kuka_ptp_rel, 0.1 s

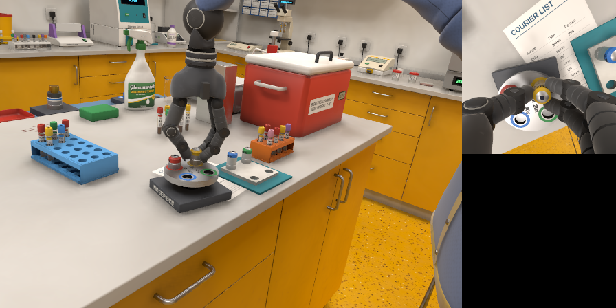R joints 125 20 -120 117 -61 22 -41, 651 -22 86, 0 0 -100, -72 -70 0, 12, tips 0 -17 176, 15 17 178, -15 17 177. Torso joints 618. Base. Camera 298 658 380, 34 -87 -36, -91 -40 10

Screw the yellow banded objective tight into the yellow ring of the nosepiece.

PTP_REL {A1 -0.41, A2 0.17, A3 0.58, A4 -0.15, A5 -0.77, A6 -0.04, A7 10.16}
GRIP(0.0)
